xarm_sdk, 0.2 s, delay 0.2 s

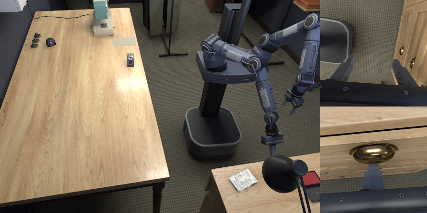R 713 55 800, 64 4 -77, 7 -100 0, 0. L 475 211 929, 0 0 -100, 100 7 0, 76. Base. Camera 1423 -730 1980, -70 11 -71, 12 99 4
right.set_servo_cartesian([712.6, 55.0, 800.0, 180.0, -39.8, 3.9])
right.set_gripper_position(0)
left.set_servo_cartesian([475.2, 211.3, 929.1, -179.9, -0.3, 93.8])
left.set_gripper_position(584)
base.move(0.0, 0.0, 0.0)

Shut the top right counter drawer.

right.set_servo_cartesian([741.4, 56.6, 799.8, 180.0, -40.0, 4.0])
left.set_servo_cartesian([475.4, 211.3, 928.9, -179.8, -0.3, 93.8])
base.move(-0.1, 0.1, 0.0)
